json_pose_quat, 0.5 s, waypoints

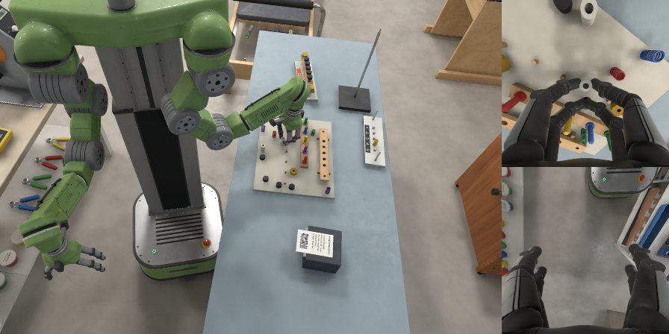R 422 -263 62, 0 0 -100, 0 100 0, 126, tips 18 -74 147, 18 74 147, -18 74 147, -18 -74 147. L 13 491 45, -1 0 -100, -97 -23 1, 11, tips 18 14 146, 18 -13 146, -18 -5 145, -18 6 145. Base. Camera 885 129 1143, -56 14 -82, 18 98 5
{"right": {"position": [0.422, -0.263, 0.062], "rotation": [0.000, 0.000, -1.000, 0.000], "gripper": 0.126, "thumb": [0.018, -0.074, 0.147], "index": [0.018, 0.074, 0.147], "middle": [-0.018, 0.074, 0.147], "ring": [-0.018, -0.074, 0.147]}, "left": {"position": [0.013, 0.491, 0.045], "rotation": [0.003, 0.785, -0.619, -0.001], "gripper": 0.011, "thumb": [0.018, 0.014, 0.146], "index": [0.018, -0.013, 0.146], "middle": [-0.018, -0.005, 0.145], "ring": [-0.018, 0.006, 0.145]}, "base": [0.000, 0.000, 0.000]}

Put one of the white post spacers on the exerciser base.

{"right": {"position": [0.422, -0.264, 0.062]}, "left": {"position": [0.032, 0.531, 0.097], "rotation": [-0.001, 0.689, -0.725, -0.003], "gripper": 0.000, "thumb": [0.018, 0.002, 0.141], "index": [0.018, 0.006, 0.138], "middle": [-0.018, 0.011, 0.137], "ring": [-0.018, -0.011, 0.137]}}
